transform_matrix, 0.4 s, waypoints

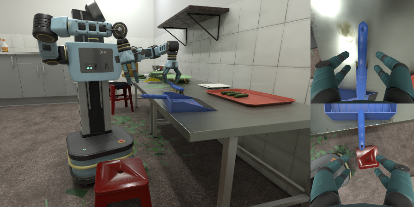R 466 90 709, 11 21 -97, 92 -39 2, 60, tips 19 -38 131, 19 38 131, -19 38 131, -19 -38 131. L 244 454 665, -3 1 -100, 24 97 0, 58, tips 19 38 131, 19 -37 131, -19 -37 131, -19 37 131. Camera 1252 -223 806, -85 47 -24, 48 88 0
right matrix: 0.371 0.922 0.110 0.466 0.898 -0.386 0.210 0.090 0.236 0.021 -0.971 0.709; gripper: 0.060; thumb: 0.019 -0.038 0.131; index: 0.019 0.038 0.131; middle: -0.019 0.038 0.131; ring: -0.019 -0.038 0.131
left matrix: -0.970 0.243 -0.032 0.244 0.242 0.970 0.009 0.454 0.033 0.001 -0.999 0.665; gripper: 0.058; thumb: 0.019 0.038 0.131; index: 0.019 -0.037 0.131; middle: -0.019 -0.037 0.131; ring: -0.019 0.037 0.131

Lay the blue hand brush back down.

right matrix: 0.372 0.923 0.103 0.459 0.900 -0.385 0.204 0.075 0.228 0.017 -0.974 0.714
left matrix: -0.969 0.243 -0.033 0.245 0.243 0.970 0.009 0.455 0.035 0.000 -0.999 0.722; gripper: 0.061; index: 0.019 -0.039 0.131; middle: -0.019 -0.038 0.131; ring: -0.019 0.038 0.131
